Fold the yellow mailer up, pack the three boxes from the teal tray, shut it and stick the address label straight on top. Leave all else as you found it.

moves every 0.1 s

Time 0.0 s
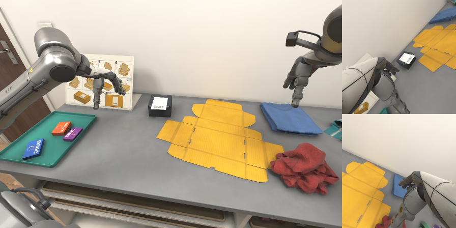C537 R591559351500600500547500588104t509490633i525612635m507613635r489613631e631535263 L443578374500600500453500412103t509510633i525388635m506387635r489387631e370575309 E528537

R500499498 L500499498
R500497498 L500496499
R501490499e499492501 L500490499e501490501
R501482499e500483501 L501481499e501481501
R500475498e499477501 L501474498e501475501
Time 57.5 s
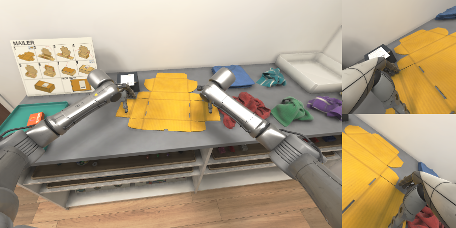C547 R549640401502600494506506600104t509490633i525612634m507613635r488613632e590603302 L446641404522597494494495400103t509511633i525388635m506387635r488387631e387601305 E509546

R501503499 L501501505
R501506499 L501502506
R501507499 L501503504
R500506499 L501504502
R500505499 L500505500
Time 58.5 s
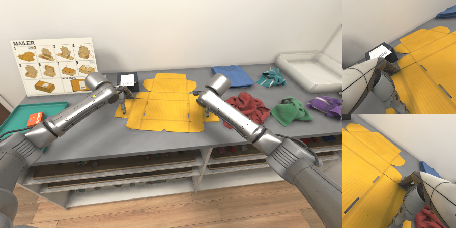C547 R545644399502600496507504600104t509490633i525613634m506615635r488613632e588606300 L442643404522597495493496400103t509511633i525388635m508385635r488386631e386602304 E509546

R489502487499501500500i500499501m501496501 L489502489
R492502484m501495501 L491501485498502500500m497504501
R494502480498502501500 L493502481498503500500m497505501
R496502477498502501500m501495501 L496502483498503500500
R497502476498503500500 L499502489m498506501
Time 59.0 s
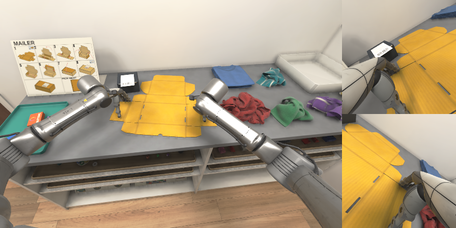C547 R541644390501600496510504599104t509490633i525613635m507613635r488613632e589611296 L438643398522597494488497401103t509511633i525388635m506384635r488386631e380601299 E509546

R498502481m500495501 Lm499507502r501501500
R500502490 Lm500507502
R501502496 Lm500508502
hold
Lm500508501r499500500
R502502493m499495501 L502502490498501500500m500509501
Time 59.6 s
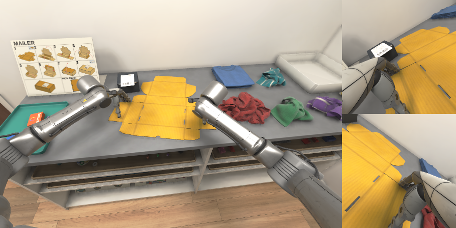C547 R541644386501600496512504599104t509490633i525613635m507613635r488613632e590613294 L439643397522597494488497401103t509511633i525388635m506386635r489387631e380601298 E509546

R502502484499501500500 L504502477
R503502477e509506490 L504502465499501500500
R503502475498502500500 L504502460m500506502
R503502475i500499500 L503502459498500500500e485501478
R503502475 L501503459497498500500m501505501e485500477
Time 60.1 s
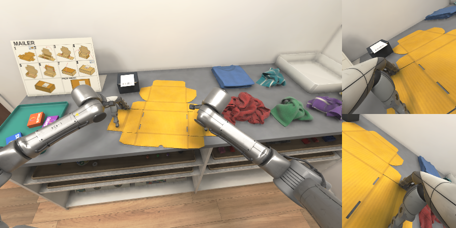C547 R542644376501600496514504599104t509490633i524611635m506612635r488613632e594616289 L440643380521598495488497401103t509510633i525388635m507388636r488387631e373602288 E509546

R503502474498499500500m500497501 L500503459497496500500
R502502473498498501500 L500503459498495500500
R501502473498496501500i500501500m500497501 L499502459498495500500m499505501
R501502473498495500500 L499502460497495500500m498504501
R500502474498494500500 L499503462497495500500m498503501
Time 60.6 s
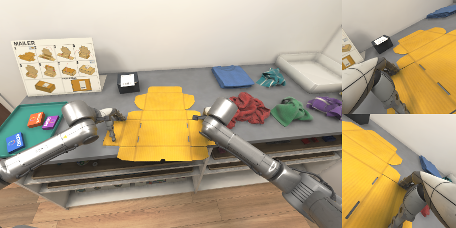C547 R542644364501600496509504600104t509490633i525613635m506613635r488613632e599621281 L439643363522597496496497400103t509510633i525388635m508389636r488387631e367605273 E509546

R500502474498493500500 L499503462498494500500
R499502475498491500500 L498503462498494500500m498503501
R498502475498490500500 L498503462497494500500m498503501
R498502480498492500500e511499492 L499502470497495500500
R499502489 L500503484
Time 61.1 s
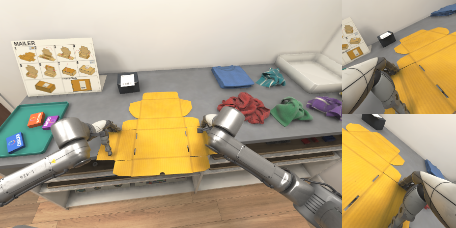C547 R541644353502600496495504600104t509490633i525613635m506613636r488613632e604622275 L438643345523597499506497400103t509510633i525388635m506388636r488387631e364607260 E509546

hold
L501503498m499504500
hold
R501498499 L500497498
R501489500 L500485500
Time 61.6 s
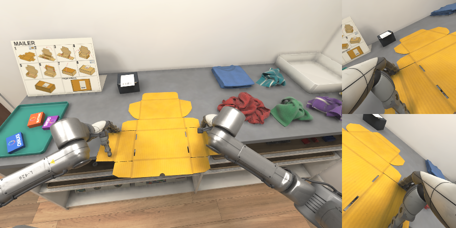C547 R541644352502600496494504600104t509490633i525612635m506611636r488613632e605622275 L438643344523597498507496400103t509510633i525388635m506388635r488387631e364607259 E509546

R502485500499499502500t500503501m501500500r500498500 L501474503t500497501i500502501m500504501r500503500
R504489496500500505500t500508502i500497501m500501499 L502468504m501500500
R507496493501500506500t500512503i500494502m500500499r500496500 L506470512498500501500t501495501i500504501m501502500r500504500
R508499491502500507500t500502500i500498501r500499500 L511477525497501502500t500494501i499500500m501500500r500503500
R508501492502500507500t500500499i500498500m500495500r500496500 L517483537495501503500t500486502i499504501m500503500r500505500
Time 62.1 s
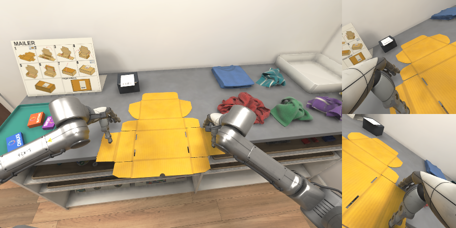C547 R543640350493600497493502600094t510498635i524608636m507609635r488610632e608622271 L441629352521598494506492400095t510504634i524393636m507392636r488391631e364601272 E509546

R508501492501501507500i500500499r500496500 L520487544494501504500t500499500i500497499r500503500
R507501492501501507500t500501499m500495500r500496500 L520487547494501504500t500500499i501501499m500504500r500505500
R507501491502500507500t500502499m500497500r500496500 L521487547495501503500t500502499m500504500
R506502491502500507500t501503500i501501498m500497500r500496500 L521487546495501503500t500499499i500502499m500504499r500505500
R505504493501500505500t500507501i500504499 L521488546495500503500t501497500i500504500m500504500
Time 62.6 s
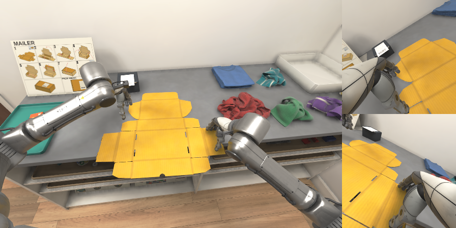C547 R545641346481598500494499600088t510500634i525604637m506603635r489603632e612625261 L451623376515597482505481402087t510500634i525395635m506398635r488398631e379597301 E509546

R504508495501500503500t501519501i500496501m500494500 L520489547495500504500t501497500i500505500m500505500r500505500
R502512497t500499500i500503499m500499500 L520489548495501504500t501496500i500505500
R501511498503500501500t499494499i500500499 L520489548496501504500t501496500i500504500m500505500r500505500
R500508497508500501500i500500498 L520489547496501504500t501496500i500504500
R500509495512500501500t499494499i500501498m500502500 L521490547496500503500t501496500i500505500m500505500r500504500
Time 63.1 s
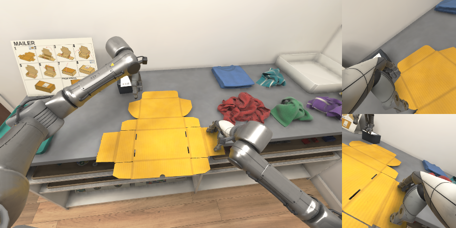C547 R546643346479597508494491599076t512508634i524603637m507598635r489602632e613628255 L462618401508595471505470405074t511494634i525402636m506405635r488405631e401588323 E509546

R500509494515500501500t499491499i500499498m500504501 L521489547496500503500t501496500
R500509495513500501500t498489499m500505501 L521490548496501504500t501496500i500505500m500505500r500504500
R500509497507500501500t498488499 L521490549496501504500t501496500i500505500
Rt498486499m500506501 L516492538497500503500t500499500i500501500m500501500
Rt498486498 L508496519500500502500t500490500i500505500m500503500
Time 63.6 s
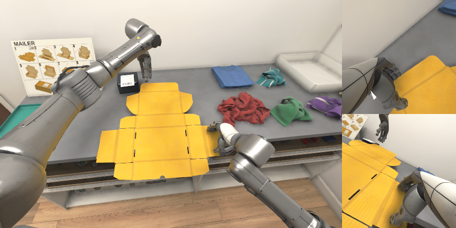C547 R546643345478595522494476597079t511505634i524602636m507598635r489602632e611632245 L471612423503592461506461408064t512489634i525408635m506410635r488409631e432570339 E509546

Rt498485498m500507501 Lt500499500i500501500m500501500
Rt498487498m499508501 Lt500495500i500503500m500502500
Rt498489498m499508501 Lt499503500i500499500m500499500
Rm499508501
Rm500508501
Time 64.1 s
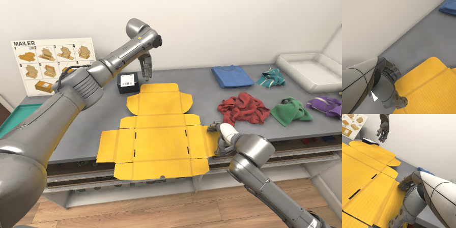C547 R546643345478595522494476597087t510497633i524602636m506600635r489602632e611632245 L471613423502593463506463407060t512487634i525410636m506411635r488409631e433570339 E509546

Rt499494499m500508501 L500502499
Rt499495499
Rm499507500
Rt500503501i500499500m500501500 L500499500
Rt500509502i500496501m500498500
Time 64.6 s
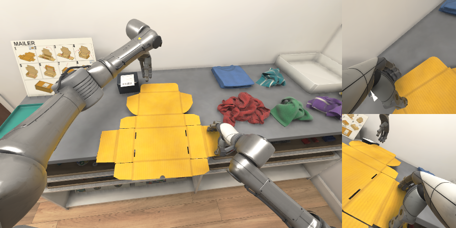C547 R546643345478595522494477597088t510498634i524601636m507603635r489602632e611632245 L471613423502593463506463407061t512487634i525410636m506410635r488409631e433570339 E509546

Rt500513501i500494500m500496500 L500502501t500499500i500502500m500502500r500502500
Rt500514501i500495500m500495500 L500513505t500497500m500501500r500503500
Rt501519501i500494501m499493501 L499525510t500491499i500505499m500503499r500503500
Rt501516501i500497501m499494501 L499530510t500498500i500502500m500502500
Rt500512501i500501500m499495501 L500528506t500495500i500504500m500503500
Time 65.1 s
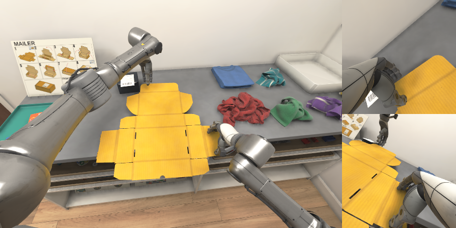C547 R546643345478595521494477597083t510500634i524593637m507604635r489602632e611632245 L471623427503593462506462408052t513482634i525414635m506413635r489412631e439571339 E509546

Rt500510501 L500524500t499503500i500499500m500500501
Rt500510501 L500519495i500499500
Rt500509501i500502500m499496501 L500511489m500499500e485512497
Rt500508501 L500502486e479509496
Rt500508501 L500492486
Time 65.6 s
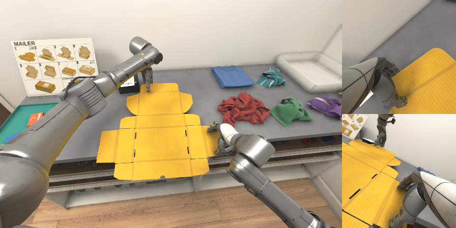C547 R546643345478595522494477597085t510499634i524597636m507603635r489602632e611632245 L471629423502593463506463407055t513485634i525413635m506413635r489412631e434577337 E509546

Rt500510501 L500482489
Rt500512501i500498500m499496501 L501476490
Rt501513501 L502475488499500500500i500501500
R500510502494500500500t500513501 L502472486
R500512503488500500500t500512501 L502469484i500502500
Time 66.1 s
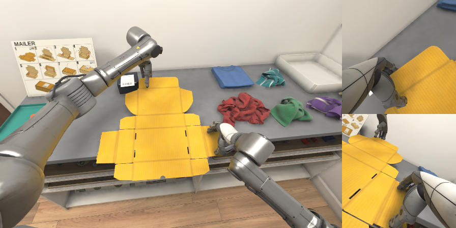C547 R546643345479596517494481598084t510499634i524595636m507604635r489602632e612631247 L471616417502593464506464407056t513485634i525412635m506413635r489412631e426576337 E509546

R500514504484500500500t500510501i500501500 L502463479
R500515504484500500500t500509501 L502459472
R500515502489500500500t500508501i500502500m499496501 L502457466i500502500e479489498
Rt500508501e500499505 L503459463e474479498
R500514498t500509501 L504461460e469466497
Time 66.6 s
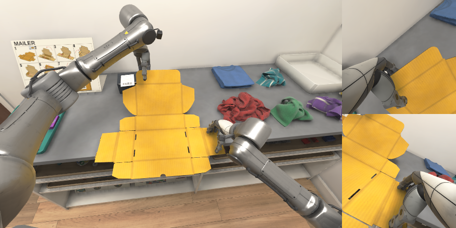C547 R546643346480598501493497600085t510499634i524597636m508603634r489601631e613626258 L472598402502593464506464407055t513485634i525413635m506413635r489412631e415571335 E509546

Rt500511501i500499500 L504463457498501500500i500502500e468459495
Rt501512501m498496501 L503467454497503500500e469456493
Rt501512501e498504496 L503470452495505499500e472453491
Rt500512501e497504495 L503475451494507499500i499502500e475455489
Rt500511501 L503478450493508499500e480463489
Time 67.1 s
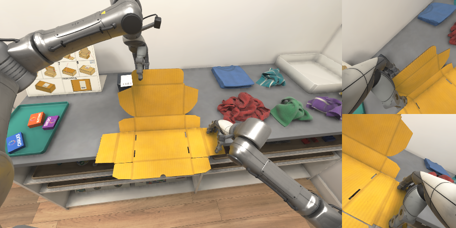C547 R546644346480598501493497600085t510499634i524596636m508603634r489602631e613626258 L473581376499592460499460408055t513485634i525413635m506413635r489412631e399549331 E509546

Rt500510501 L503484448493509500500i499503500e484468489
Rt500510501 L504488446493509500500i500503500e487476490
Rt500510501i500501500 L504494446492509500500
Rt500509501m499496501 L504499446490509500500
Rt500509501 L504505447487509500500
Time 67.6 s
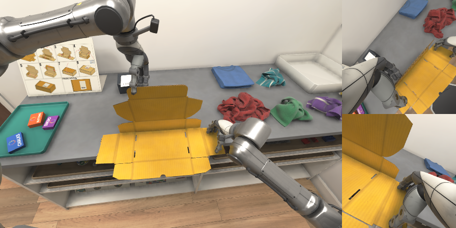C547 R546644346480598501493497600085t510499634i524597636m508603634r489602631e613626258 L474577347491586450485449415055t513485634i525414635m506413635r489412631e391539326 E509546

Rt500510501 L505510447485509500500
Rt500510501i500499500 L505516449485509500500
Rt500511501 L505521450485509501500
Rt500511501 L505527453485510501500i501501500
Rt500510501 L505530458485509500500
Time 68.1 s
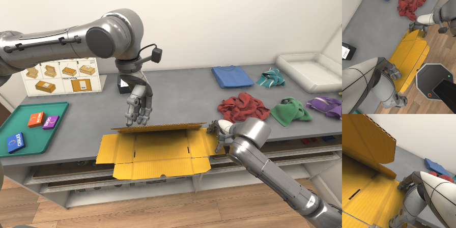C547 R546644346480598501493497600085t510499634i524596636m508603634r489602631e613626258 L476587321480571433473430434054t513485634i525415635m506413635r489412631e391543326 E509546

L503520474490505500500i501500500
L501508490496502500500
Li500499500
Rt500509501i500501500 Li499499500
Rt500509501 L501499500
Rt500509501
Rt500510501 L501493509503497500500i500499500
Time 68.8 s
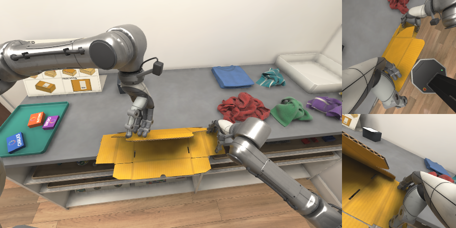C547 R546644346480598501493498600085t510499634i524597636m508603634r489602631e613626258 L476590316478567429471426439055t513485634i525414635m506413635r489412631e391547326 E509546

Rt500511501i500499500 L500480524508493500500i500499500
Rt500511501 L499472537511490500500
Rt500511501 L498473542513490500500i500499500
Rt500510501 L497479545513491500500i500499500
L497483547513492500500
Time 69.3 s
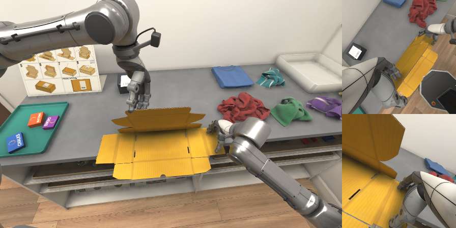C547 R546644346480598501493498600084t510499634i524596636m508603634r489602631e613626258 L475579334488579440482439423055t513485634i525413635m506413635r489412631e390540326 E509546

L497489548512492500500
Rt500509501i500501500 L497494549511492500500
Rt500509501 L497499550509492500500
Rt500509501 L497503550508492500500
Rt500510501 L497508550507492500500i500501500
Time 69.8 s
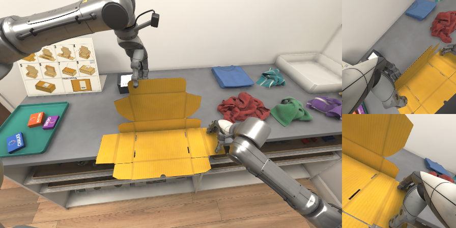C547 R546644346480598501493498600085t510499634i524597636m508603634r489602631e613626258 L474577361497588453493453412056t513485634i525413635m506413635r489412631e393540327 E509546

Rt500510501i500499500 L497513549506492500500
Rt500511501 L497517547505492500500
Rt500511501 L498519543505493501500
R500504497t500510501 L498516539505494501500
R500487495 L499509535504495500500
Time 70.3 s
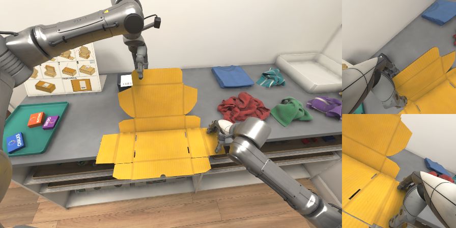C547 R546643346480598500493498600082t511502634i524596636m508604635r489603631e613626258 L473584384502592460505460408055t513485634i525413635m506413635r489412631e400545331 E509546

R500470491 L499492529503497500500
R501456484t499494499i501505499m499501500 L498470521e515483506
R502453478500500500500 L499458505e509476502
R501461480 L501465492
R500479489 L501483491
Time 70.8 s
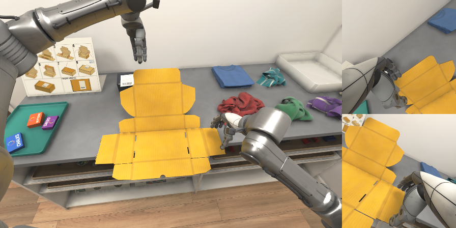C547 R546625338479598501494498600084t511502634i525601635m506602635r489602632e616621262 L472572392503593462508462408055t513485634i525413635m506413635r489412631e404538332 E509546

hold
R500500501 L500501500
hold
hold
R500490493 L501491492
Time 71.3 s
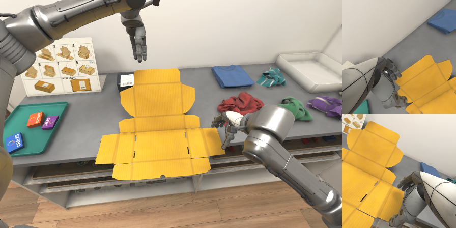C547 R547623337479598500494499600084t510501634i525601635m506602635r489602632e617620262 L472571391503593462508462408055t513485634i525413635m506413635r489412631e404537332 E509546

R500483490 L502483487
R500487492 L503473479
R500495496 L502470475e494480493
L502478481500500500500
hold
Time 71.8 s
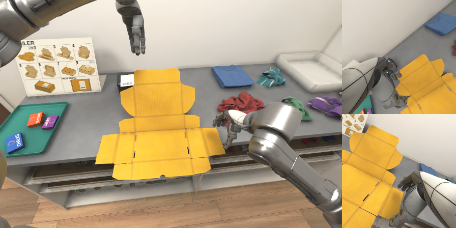C547 R547619335479598500494498600084t510501634i525601635m506602635r489602632e617619264 L473559382503593463508463407055t513485634i525413635m506413635r489412631e401530330 E509546

hold
hold
hold
hold
R499499499 L500498497
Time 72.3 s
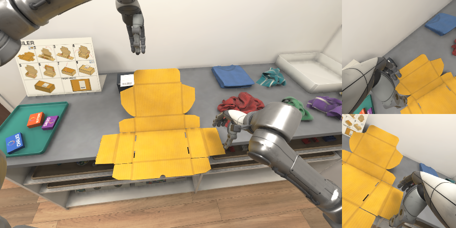C547 R547619335479598500494499600084t510501634i525601635m506602635r489602632e617619264 L473559382503593463508463408055t513485634i525413635m506413635r489412631e402530329 E509546

L500498497
hold
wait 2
Lt499503501i499496501m500505498r500502500
Lt498510501i497488501m499520488r499516495
Lt497519500i494480500m499534469r499538475
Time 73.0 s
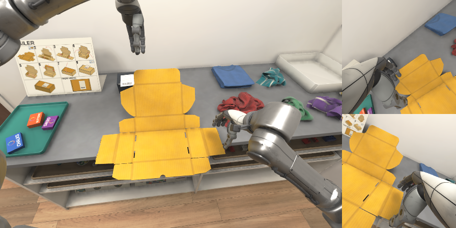C547 R546619335479598500494499600084t510501634i525601635m506602635r489602632e617619264 L473559382503593463508463408058t512489635i523408636m506421632r488417630e402529329 E509546

Lt497521498i494481498m500532455r500540454
Li495487498m501516462r504525452
Lm501505482r502505470
Lm501502492r500501489
Lt500501500m500501495r500500494
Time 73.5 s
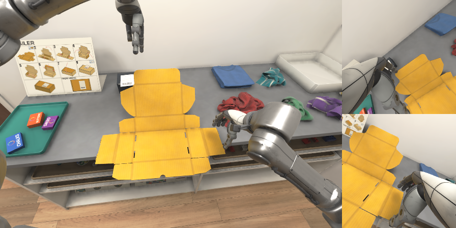C547 R546619335479598500494499600084t510501634i525601635m506602635r489602632e617619264 L473559382503593463508463408073t509509633i517388634m506453584r489456575e402529329 E509546

hold
hold
Rt500499500i499501500m500499500
Rt499497500i497504500m499485497r500492499
Rt499493500i494507500m499459480r499465490
